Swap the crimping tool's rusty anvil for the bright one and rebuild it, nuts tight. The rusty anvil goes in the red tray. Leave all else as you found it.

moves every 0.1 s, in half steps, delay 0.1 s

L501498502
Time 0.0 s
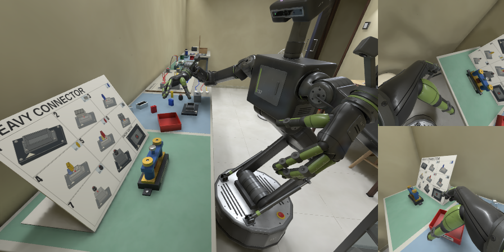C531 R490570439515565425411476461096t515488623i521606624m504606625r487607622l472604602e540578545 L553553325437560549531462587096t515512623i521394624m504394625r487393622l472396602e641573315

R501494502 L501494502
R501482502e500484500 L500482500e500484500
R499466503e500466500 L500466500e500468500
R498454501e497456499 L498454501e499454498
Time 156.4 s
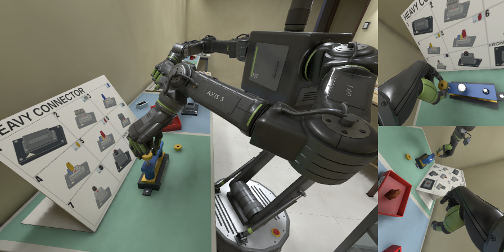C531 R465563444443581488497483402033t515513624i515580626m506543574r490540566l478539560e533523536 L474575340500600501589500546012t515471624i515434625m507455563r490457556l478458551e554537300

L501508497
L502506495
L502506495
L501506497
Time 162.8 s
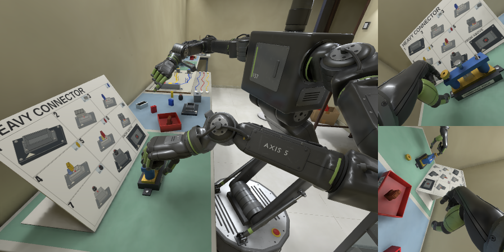C531 R465563443443581488497483402033t515513624i515580626m506543574r490540566l478539560e532523536 L480583334464593503593536493027t515483624i514425625m507457574r490460566l478461559e583548289

L496498518i502497501
L488498532
L495498544
L512496546
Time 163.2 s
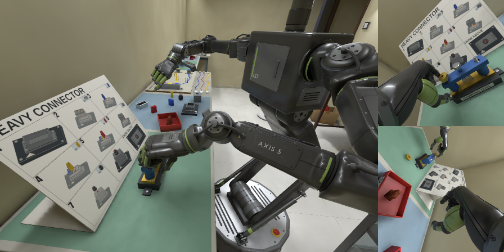C531 R465563443443581488497483401033t515513624i515580626m506543574r490540566l478539560e532523536 L478583337464593503593536493030t515483624i514419626m507457575r490460566l478461559e581549290

L531496538i503506500
L542496525i502507499
L544498496i500505499
L541500463i499501500e549474477
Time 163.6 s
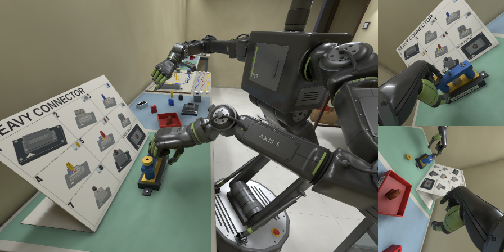C531 R465563444443581488497483402033t515513624i515580626m506543574r490540566l478539560e533523536 L484583345464593503593536492028t515483624i517424626m507457574r490460566l478461559e581552291

L520500445i498500500e542464476
L486500443
L464498468i499500500
L458498503
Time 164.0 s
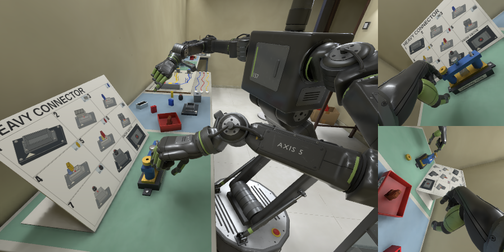C531 R465563443443581488497483402033t515513624i515580626m506543574r490540566l478539560e532523536 L485583333464593503593536492027t515483624i515424625m507457574r490460566l478461559e588546287

L465498527
L478498538
L495496544i502498500
L515496547
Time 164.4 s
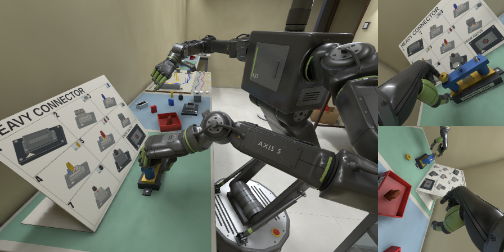C531 R465564443443581488497483401033t515513624i515580626m506543574r490540566l478539560e532523536 L478583337465593503593535493030t515483624i513420626m507457575r490460566l478461559e581549290

L531496540i503506500
L540496526i502509499
L544498496i501508499
L544498464i499501500
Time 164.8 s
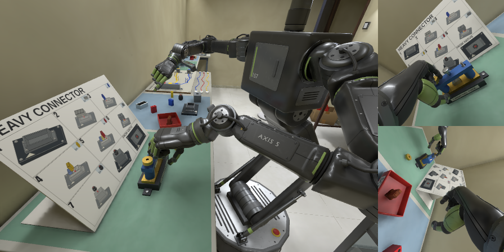C531 R465563444443581488497483402033t515513624i515580626m506543574r490540566l478539560e533523536 L483583345464593503593536492027t515483624i516425625m507457575r490460566l478461559e581551291

L521500444
L486500443
L464498468i500499500
L456498504
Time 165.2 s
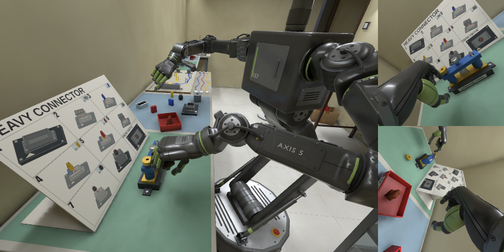C531 R465563443443581488497483402033t515513624i515580626m506543574r490540566l478539560e532523536 L485583334464593503593536492027t515483624i515425625m507457575r490460566l478461559e589547288

L463498528
L478498535i500499500
L498496545e475510512
L515496547i502502500
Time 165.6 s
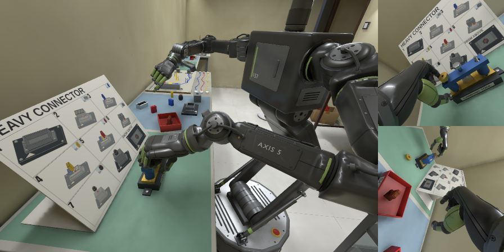C531 R465564443443581488497483401033t515513624i515580626m506543574r490540566l478539560e532523536 L478583337465593503593535493030t515483624i513420625m507457575r490460566l478461559e581550290

L530494541i503506500
L541496528i503509500
L546498497i501509500
L544500464i500502500
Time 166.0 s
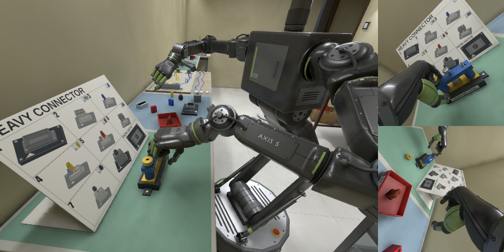C531 R465563444443581488497483402033t515513624i515580626m506543574r490540566l478539560e533523536 L484583345465593503593536492028t515483624i516424625m507457575r490460566l478461559e581551291

L520500445i499499500
L486500443
L463498466
L455498502
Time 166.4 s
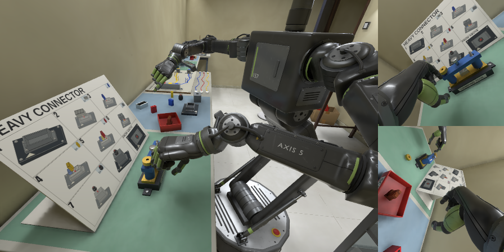C531 R465563443443581488497483402033t515513624i515580626m506543574r490540566l478539560e532523536 L485583333464593503593536492027t515483624i515424625m507457575r490460566l478461559e589547288

L466498529
L479498537
L496496546i501498500
L513496548
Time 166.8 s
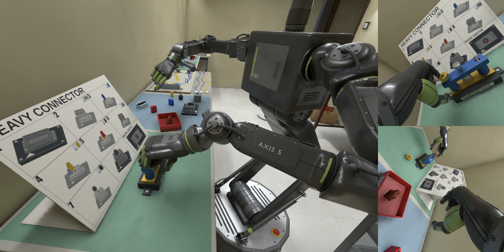C531 R465563443443581488497483401033t515513624i515580626m506543574r490540566l478539560e532523536 L478583337465593503593535493030t515483624i513420625m507457575r490460566l478461559e581550290

L530494541i503506500e501502502
L541496528i503509500
L546498497i502509500
L546500463i500502500
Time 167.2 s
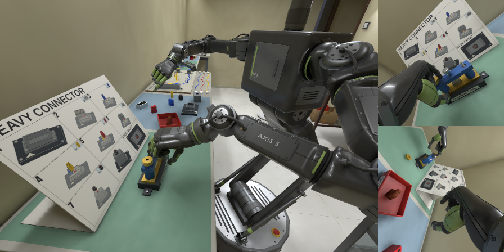C531 R465563444443581488497483402033t515513624i515580626m506543574r490540566l478539560e533523536 L483583345465593503593536492027t515483624i516424625m507457575r490460566l478461559e581551291

L521500444i499499500
L486500443
L461498467
L455498502
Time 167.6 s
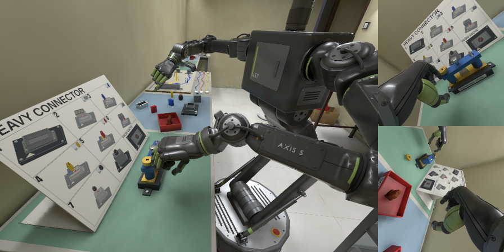C531 R465563443443581488497483402033t515513624i515580626m506543574r490540566l478539560e532523536 L485583333464593503593536492027t515483624i516425625m507457575r490460566l478461559e589547288

L469498518
L489498513i500499500
hold
Li501497500
